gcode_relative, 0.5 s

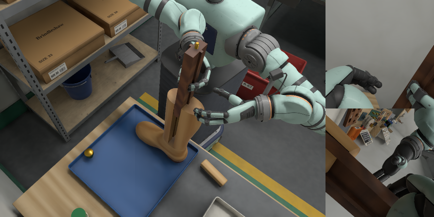R 418 236 444, 96 26 -6, -25 97 4, 17, tips 12 25 103, 17 54 104, 3 55 104. L 395 297 418, 17 -94 -29, -98 -19 3, 72, tips 12 3 105, 18 -82 105, 3 -81 105. Camera 739 477 934, -39 -38 -84, -75 65 6

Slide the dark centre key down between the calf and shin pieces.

T1 G91 G1 X0.0 Y-0.2 Z-16.4 A0.0 B0.0 C0.0 S2.0
T2 G91 G1 X4.0 Y-18.5 Z103.1 A7.1 B0.4 C-0.4 S71.9
